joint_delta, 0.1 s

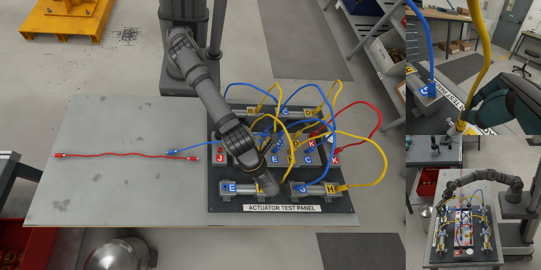R joints -6 56 35 44 -5 44 10, 635 315 930, -15 48 -86, 95 31 1, 0, tips 13 32 105, 14 46 106, 6 38 53. Torso joints 430. Base. Camera 753 80 1482, -45 4 -89, -2 100 5

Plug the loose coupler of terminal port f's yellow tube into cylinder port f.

R498508496511497488499500t502525489i504475487m500500500 B500500500
